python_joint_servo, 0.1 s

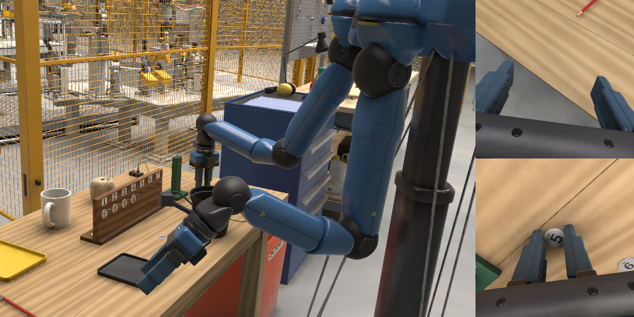R joints 31 19 83 0 -103 -158, 487 -456 12, 0 0 -100, -80 -60 0, 25. L joints 23 -6 123 0 -73 160, 500 394 123, 65 28 -71, 15 -96 -24, 94. Torso joints 708. Base. Camera 322 1268 635, 3 -96 -29, -100 -5 8
right.servo_j([0.533, 0.337, 1.453, 0.000, -1.789, -2.751])
right.gripper.move(0.025)
left.servo_j([0.400, -0.101, 2.153, -0.001, -1.269, 2.800])
left.gripper.move(0.094)
torso.move(0.708)
base.move(0.000, 0.000, 0.000)

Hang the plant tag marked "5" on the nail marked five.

right.servo_j([0.534, 0.337, 1.450, 0.001, -1.785, -2.751])
right.gripper.move(0.019)
left.servo_j([0.399, -0.101, 2.153, -0.002, -1.270, 2.801])
